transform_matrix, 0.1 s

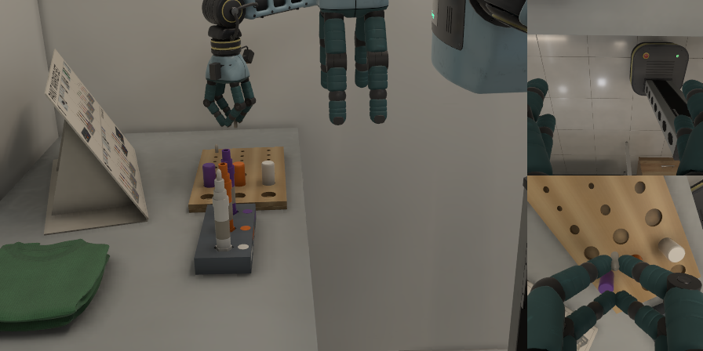R 469 -336 145, 0 0 -100, -87 49 0, 2, tips 19 -9 130, 19 9 130, -19 6 129, -19 -6 129. L 292 360 377, 0 0 -100, 0 -100 0, 112, tips 19 66 131, 19 -66 131, -19 -66 131, -19 66 131. Base. Camera 362 1048 560, 3 -93 -37, -100 -2 -4
right matrix: -0.494 -0.870 0.003 0.469 -0.870 0.494 -0.001 -0.336 0.000 -0.003 -1.000 0.145; gripper: 0.002; thumb: 0.019 -0.009 0.130; index: 0.019 0.009 0.130; middle: -0.019 0.006 0.129; ring: -0.019 -0.006 0.129
left matrix: 1.000 0.000 -0.002 0.292 0.000 -1.000 0.001 0.360 -0.002 -0.001 -1.000 0.377; gripper: 0.112; thumb: 0.019 0.066 0.131; index: 0.019 -0.066 0.131; middle: -0.019 -0.066 0.131; ring: -0.019 0.066 0.131
base: 0.000 0.000 0.000

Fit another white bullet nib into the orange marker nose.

right matrix: -0.493 -0.870 -0.001 0.470 -0.870 0.493 0.004 -0.270 -0.003 0.002 -1.000 0.165; gripper: 0.000; thumb: 0.019 -0.002 0.128; index: 0.019 -0.002 0.126; middle: -0.019 0.000 0.126; ring: -0.019 0.001 0.126
left matrix: 1.000 0.000 -0.002 0.292 0.000 -1.000 0.000 0.360 -0.002 0.000 -1.000 0.377
